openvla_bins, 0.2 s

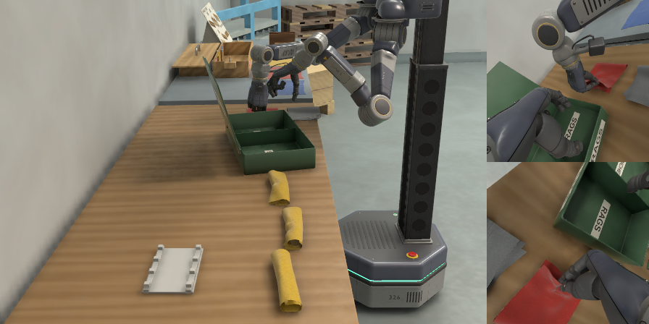R 70 -198 2213, -3 55 83, -7 83 -55, 0, tips 16 43 125, 25 48 125, 7 50 127, -10 43 56, -22 41 51. L 148 -242 2020, -4 90 43, 86 25 -45, 64, tips 15 -7 125, 24 -86 125, 6 -86 125, -10 -40 66, -22 -39 59. Base. Camera 1542, -4 -92 -38

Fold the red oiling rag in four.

129 129 128 128 128 128 0 128 128 128 128 128 128 128 128 128 128 128 128 128 128 128 128 128 128 128 128 128 170 128 128 128 128 128 128 128 128 128 128 128 128 128 128 128 128 128 128
